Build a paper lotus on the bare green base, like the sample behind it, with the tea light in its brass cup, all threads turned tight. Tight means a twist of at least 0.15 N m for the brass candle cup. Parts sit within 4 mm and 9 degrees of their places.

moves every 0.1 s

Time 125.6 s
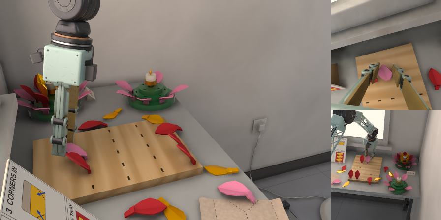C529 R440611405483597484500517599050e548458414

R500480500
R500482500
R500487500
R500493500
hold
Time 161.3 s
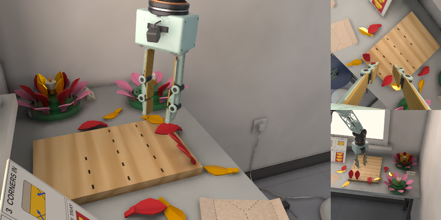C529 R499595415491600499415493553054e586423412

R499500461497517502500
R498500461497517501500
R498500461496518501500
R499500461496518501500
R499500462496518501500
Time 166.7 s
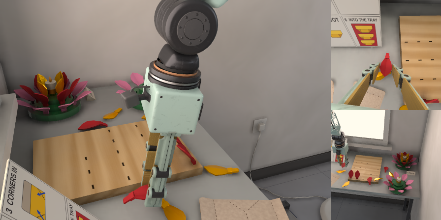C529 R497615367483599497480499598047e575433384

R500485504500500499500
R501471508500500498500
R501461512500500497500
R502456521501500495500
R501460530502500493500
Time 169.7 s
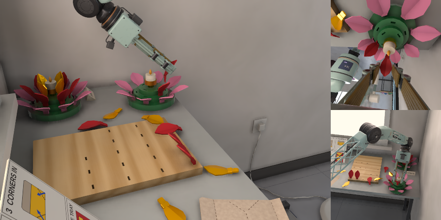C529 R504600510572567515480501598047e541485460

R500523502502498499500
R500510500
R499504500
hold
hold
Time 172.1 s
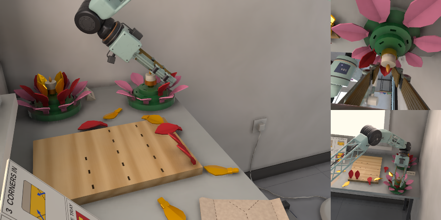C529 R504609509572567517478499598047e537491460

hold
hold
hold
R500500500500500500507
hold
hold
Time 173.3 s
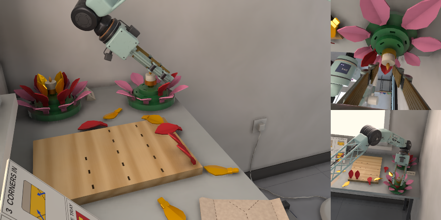C529 R502607509572567517478499598054e537491459

R476472493500500500503
R474466488499500502500
R475465482499499504500
R471477473498499506500
R463492466498499508500
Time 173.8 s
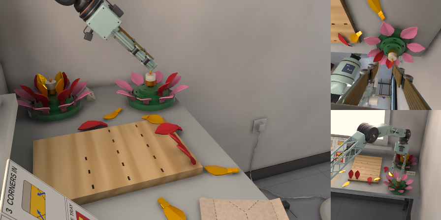C529 R485590498566573516477500597057e536489453

R460502464497499509500
R460502462497499509500
R460501463497499510500
R460501462497499510500
R460501463497499510500
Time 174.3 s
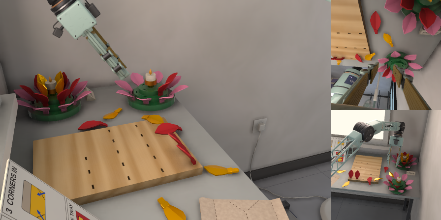C529 R464591478553584514475500597057e532492442

R459504463497499511500
R460508464496499511500
R462514465497499510500
R467528470497499509500
R473538475497499508500
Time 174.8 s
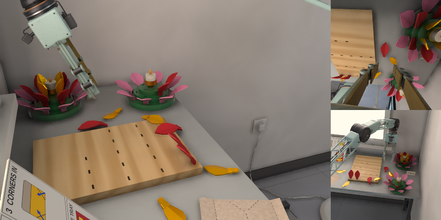C529 R446597460540591511472501596057e527499432

R481545484498499506500
R487543489499500505500
R492533493499500504500
R496521496
R498510499
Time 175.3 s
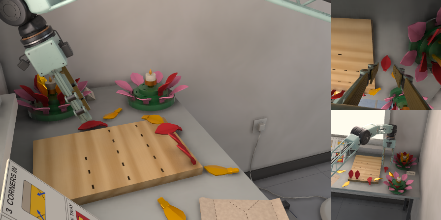C529 R439616454534593510472501596057e523507430

hold
R500500500
hold
hold
hold
hold
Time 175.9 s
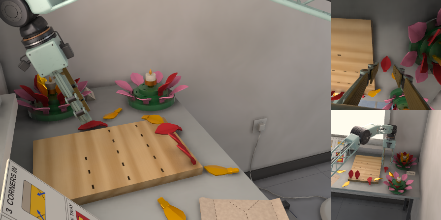C529 R439617454533594509472501596057e524506430

R502504500
R503509500
R505514501
R506517502
R505514501
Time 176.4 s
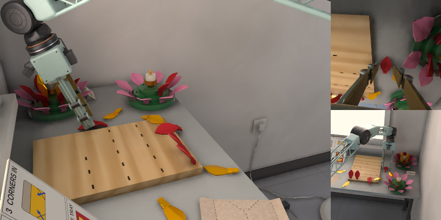C529 R441622455534594509472501596057e524506430

R502509501
R501504500
hold
hold
R500499500500500501490
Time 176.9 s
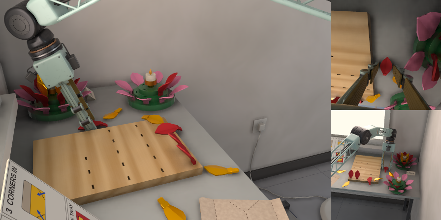C529 R442625455533594509472501596057e524506431

hold
hold
hold
hold
R500496500
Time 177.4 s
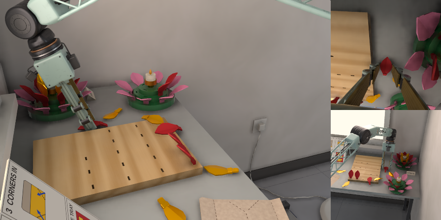C529 R442625455533594509472500596047e524505431

R500491500
R500483500
R500479500
R500481500
R500488500
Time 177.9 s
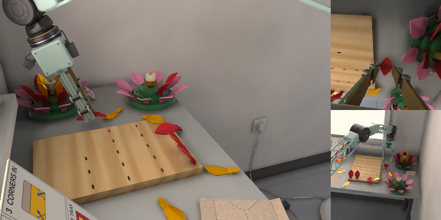C529 R442616455532594509472500596047e526500430

R500494500
hold
hold
hold
hold
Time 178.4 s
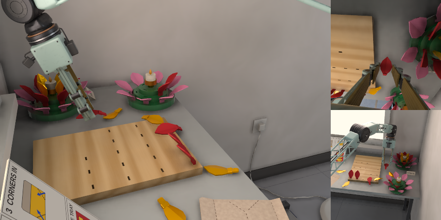C529 R442615455533594509472500596047e526500430

R501494502500501500500
R503486504501502502500
R506474509504504505500
R509466513506507507500
R512469518507509509500
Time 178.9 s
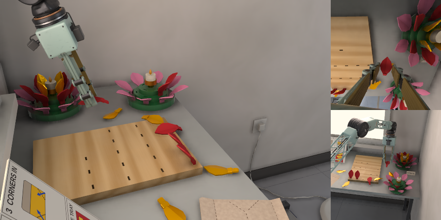C529 R445603459526596513480492598047e532487431

R514478523508511511500
R515488525508511512500
R516495525507511512500
R516498524507511512500
R516499524507511512500
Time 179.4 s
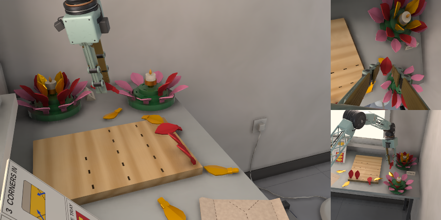C529 R453599473508597523505477597047e547463433

R516499524506511512500
R516499525506511512500
R515499525505511513500
R516499525505511513500
R516499526505511513500
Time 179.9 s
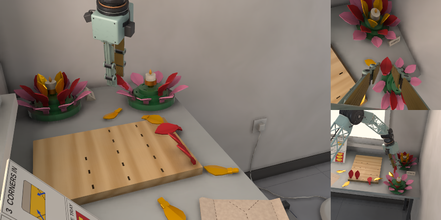C529 R462599487490594532532473591047e560448437

R515499524504511513500
R516499525504510514500
R516499525503510514500
R515500522503509512500
R513500520502508511500
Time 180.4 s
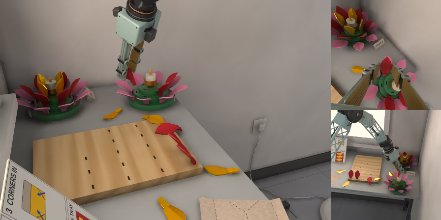C529 R470599501473587540554480581047e570440441

R511500517502507510500
R510499516501507509500
R508500514501506508500
R509499513501505507500
R508500512501505507500
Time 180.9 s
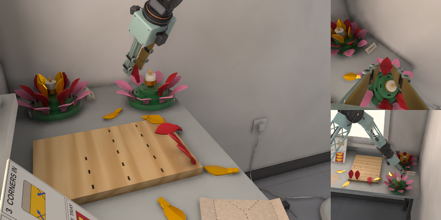C529 R475598508463582545566489575047e575437445

R508500513501505507500
R507500513501505508500
R508500512501505508500
R508503511500504507500
R506507511500504507500
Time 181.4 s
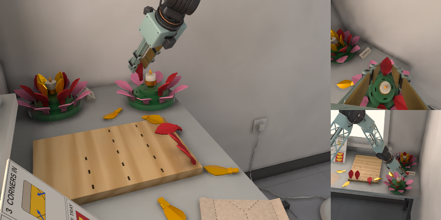C529 R479599515456576548573498569047e577437449

R504512508500503505500
R501513503
R501509501
R501504500
hold
hold
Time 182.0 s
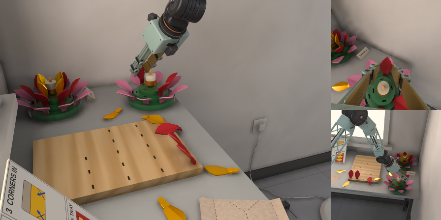C529 R480604517455574549574501567047e574439451

hold
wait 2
R500503500
R499506500
R499507500
R500505500
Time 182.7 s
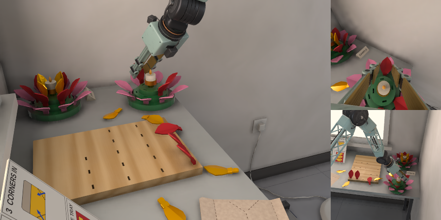C529 R480606517455574549574500567047e573441452

R500506500
R500507500
R500507500
R501506500
R500504500
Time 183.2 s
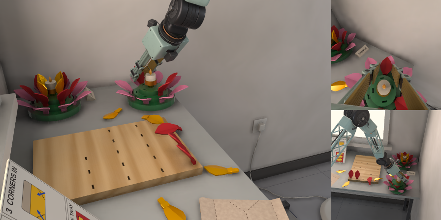C529 R480609517455574549574501567047e571443453

R500502500
hold
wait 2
R500500500500500500506
hold
hold
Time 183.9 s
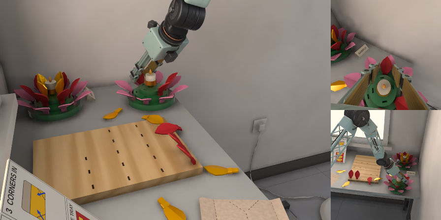C529 R480610517455574549574501567051e571443453

hold
hold
hold
R503495497
R507488492
R511477486
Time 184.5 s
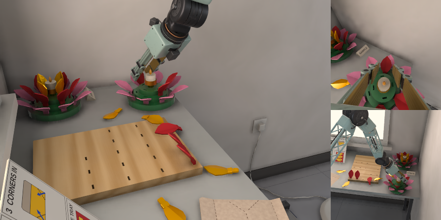C529 R482606514454574549574501567054e572441452

R514469482500499499500
R514463478501497496500
R510464475502495493500
R509478466503492490500
R510493457504489487500
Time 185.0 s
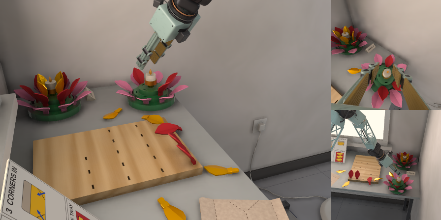C529 R489590499457577548566490575054e586427440

R510501454505488486500
R512502453504488486500
R512501453503487486500
R512501453503487486500
R512502452502487486500
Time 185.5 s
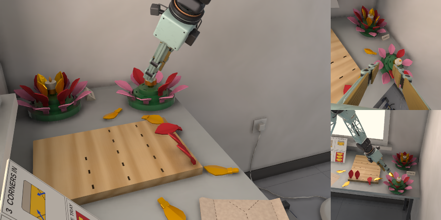C529 R495590474466582546541469586054e588423425

R512502452502487486500
R512501453502487487500
R512502452501487487500
R512502453501487486500
R512502452501486486500
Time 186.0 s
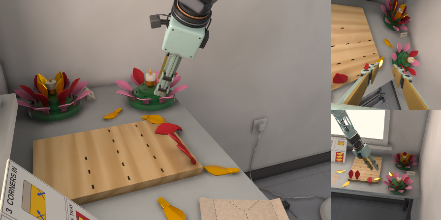C529 R502590448474586543510458590054e591420411

R511502452500486487500
R512502452499486487500
R511502452499486487500
R512501453499486487500
R512501452499486487500
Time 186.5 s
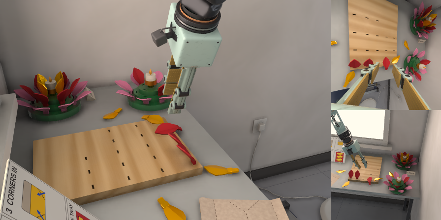C529 R509590422483590540476457587054e593419399

R512501452499485487500
R511503452498485487500
R511506454498486488500
R509517460498487489500
R508527468497490491500
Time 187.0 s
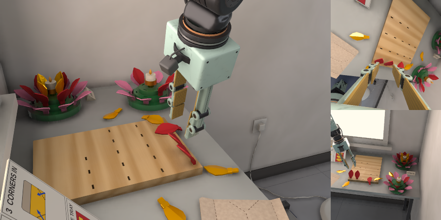C529 R515595398492593537446465576054e591421386

R504527480497494494500
R502519490498496497500
R501510497
R501503500498500499500
hold
